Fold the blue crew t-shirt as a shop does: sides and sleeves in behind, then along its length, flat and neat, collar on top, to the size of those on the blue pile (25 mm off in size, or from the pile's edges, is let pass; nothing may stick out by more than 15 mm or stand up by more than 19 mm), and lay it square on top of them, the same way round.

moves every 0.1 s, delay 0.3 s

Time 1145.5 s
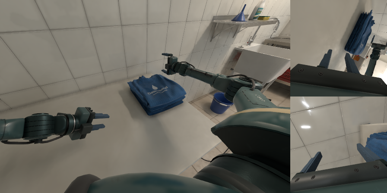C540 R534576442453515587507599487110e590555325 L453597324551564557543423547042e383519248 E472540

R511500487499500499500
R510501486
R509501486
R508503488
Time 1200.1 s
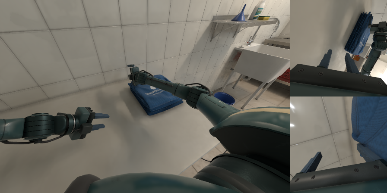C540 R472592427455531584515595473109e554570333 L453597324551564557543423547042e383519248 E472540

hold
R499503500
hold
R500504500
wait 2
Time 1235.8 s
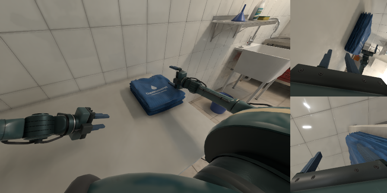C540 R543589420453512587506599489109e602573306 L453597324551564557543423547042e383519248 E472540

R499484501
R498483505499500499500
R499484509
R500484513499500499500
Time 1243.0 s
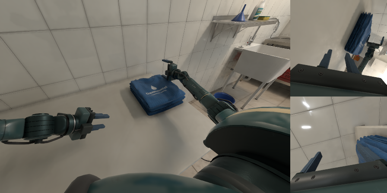C540 R533586442453512587506599489110e577581321 L453597324551564557543423548042e383520248 E472540

R500491498500497491500
R501490496500496489500
R502491495500497489500
R502491493500497488500
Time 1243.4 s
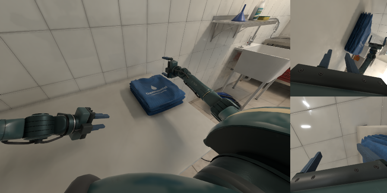C540 R533582442453515587512599489110e580576322 L453597324551564557543423548042e383520248 E472540

R503491492500496488500
R504491490500496488500
R504492488500496487500
R505492487500496487500
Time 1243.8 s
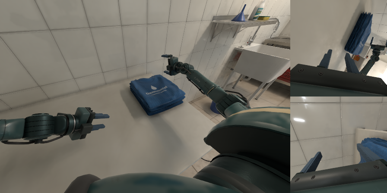C540 R534578439452524585530595490110e585571322 L453597324551564557543423548042e383520248 E472540

R506492486500496487500
R506493486501496487500
R506493485501496487500
R507495484500496486500
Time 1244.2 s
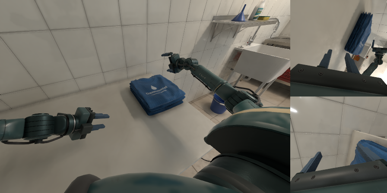C540 R537574434453533582548587492110e591566320 L453597324551564557543423548042e383520248 E472540

R507495484500496486500
R506496485500496487500
R506496485500495487500
R505497484500492486500
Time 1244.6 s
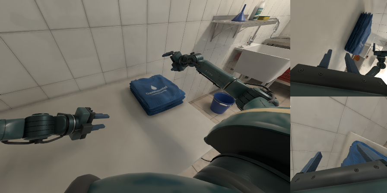C540 R540571427456542579566575496110e597561317 L453597324551564557543423547042e383520248 E472540

R504497483500491487500
R503497483500491487500
R503498482500491487500
R502498481500491487500
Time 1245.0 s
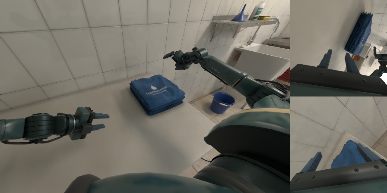C540 R542570420458551575580560504110e602556315 L453597324551564557543423547042e383520248 E472540

R502498481499491488500
R501498481499491488500
R501498481500491488500
R501499481500492489500
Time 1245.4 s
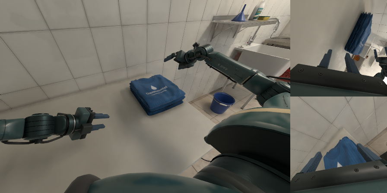C540 R543569412459559570589544515110e605551312 L453597324551564557543423547042e383520248 E472540

R500499481500492490500
R500499481500492490500
R500499482500493490500
R500500483500494491500
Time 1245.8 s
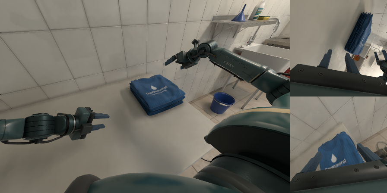C540 R544568404461566564592528527110e608548309 L453597324551564557543423547042e383520248 E472540

R501500484500494491500
R500500484500494492500
R500500485500494493500
R500500487500495493500
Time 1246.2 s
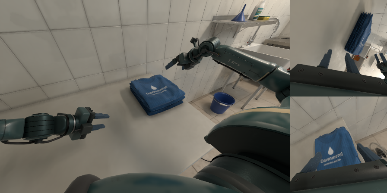C540 R544568396465571561592514536110e610544306 L453597324551564557543423548042e383520248 E472540

R500500488500496494500
R500500490500496495500
R500501492499497496500
R500500496
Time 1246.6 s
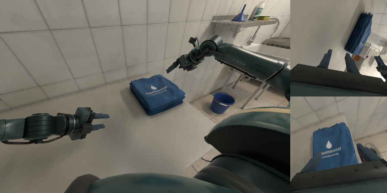C540 R544568389468575558590504544110e612542304 L453597324551564557543423548042e383520248 E472540

hold
R500500500500500500500
hold
R500501502
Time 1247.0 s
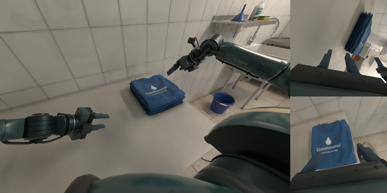C540 R544568387470577556588500547110e612541304 L453597324551564557543423548042e383520248 E472540

R501502506501500501500
R503502511502501503500
R504503514503502504500
R503504516503502505500
R503505518503502505500
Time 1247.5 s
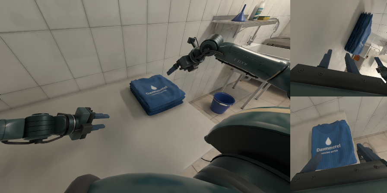C540 R544568388469576557588501547110e612542304 L453597324551564557543423548042e383520248 E472540

R504505519504502505500
R504505520505503506500
R504505522505503507500
R504505523504503507500
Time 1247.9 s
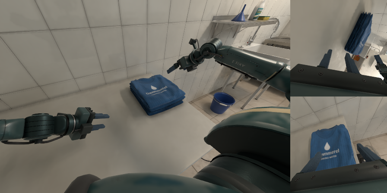C540 R546570396465571561589505544110e611543305 L453597324551564557543423548042e383520248 E472540

R504505524504503507500
R504505524505503508500
R503506523506503508500
R503505523506503508500
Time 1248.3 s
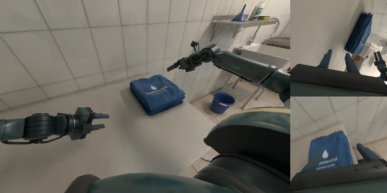C540 R547572406461563568591511541110e610547307 L453597324551564557543423548042e383520248 E472540

R502504523506504509500
R501504522506504509500
R500504521506504509500
R499502519506504510500
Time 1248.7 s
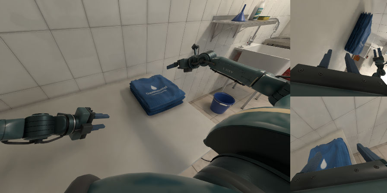C540 R549574416457552574590519538110e607552310 L453597324551564557543423548042e383520248 E472540

R498501517505504510500
R496500515502504511500
R495501514499504513500
R495501513497504514500e489508509
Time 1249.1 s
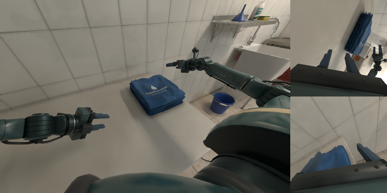C540 R548576425455539581589529535110e603558313 L453597324551564557543423548042e383520248 E472540

R494501512495504514500
R493501512495504514500
R493501512495504515500
R494501511495504515500
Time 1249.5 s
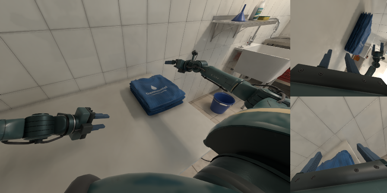C540 R546576431453531583583547529110e598562316 L453597324551564557543423548042e383520248 E472540

R493501510495503514500
R492501509495503514500
R492501509495504514500
R492501508495504514500
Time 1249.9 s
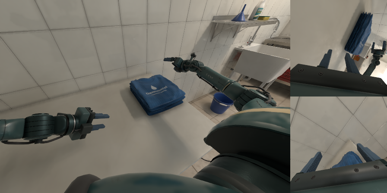C540 R543577436452527583572567520110e592566320 L453597324551564557543423548042e383520248 E472540

R492501507495504513500
R491501506495503513500
R491500505495503513500
R490500504496503512500
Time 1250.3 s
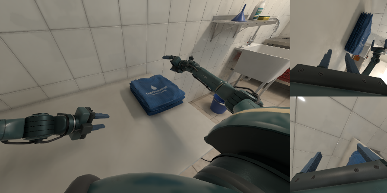C540 R540577440451523584556582510110e587568322 L453597324551564557543423548042e383520248 E472540

R490500503496503511500
R490501502496503511500
R491500501496503511500
R490499500496503511500
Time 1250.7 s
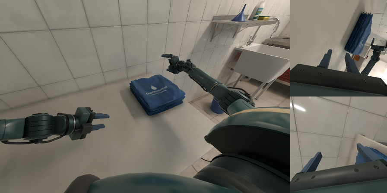C540 R535577442451520585540592502110e584570324 L453597324551564557543423548042e383520248 E472540

R490499499497502510500
R490500499497502509500
R491500499497502508500
R492499498498502507500
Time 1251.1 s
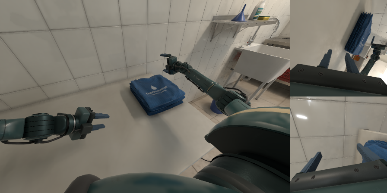C540 R531577442452517586524597495110e582571324 L453597324551564557543423548042e383520248 E472540

R493500498498502506500
R493500498498501506500
R494500498498501505500
hold
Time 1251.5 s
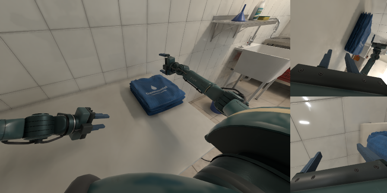C540 R527577442452514587513599490110e581572324 L453597324551564557543423548042e383520248 E472540

hold
hold
hold
R499503501
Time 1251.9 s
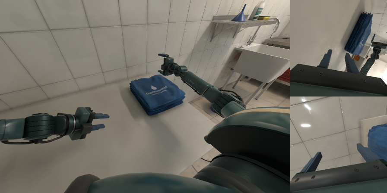C540 R525577441453514587507599488110e580573324 L453597324551564557543423548042e383520248 E472540

R498506501
R497510500
R496512500501500501500
R497513500
R499514500e501497501
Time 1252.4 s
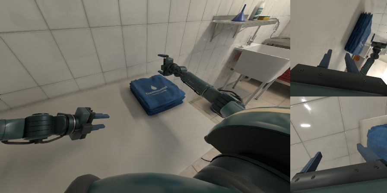C540 R525579441453514587507599488110e579574324 L453597324551564557543423548042e383520248 E472540

R500514500e501497501
R500512501e498501500
R500511500e495507499
R500508500e495509497
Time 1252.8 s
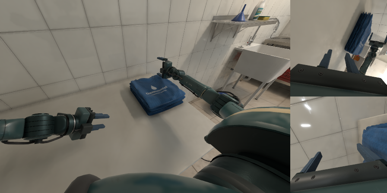C540 R524585441453513587506599489110e579574324 L453597324551564557543423548042e383520248 E472540

R501505500e496507498
hold
hold
R500500500
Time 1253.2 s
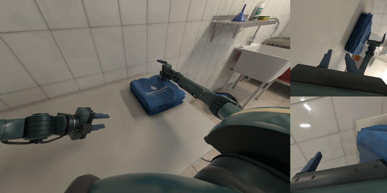C540 R524589441453512587506599489110e577577324 L453597324551564557543423547042e383520248 E472540

hold
R500502500
R500504500
R500505500
R500505500
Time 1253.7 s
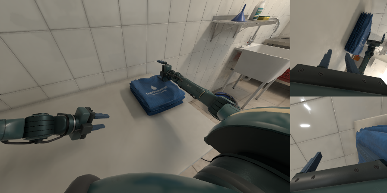C540 R524589441453512587506599489110e577577324 L453597324551564557543423547042e383520248 E472540

R500505500
R500506500
R500507500
R500508500
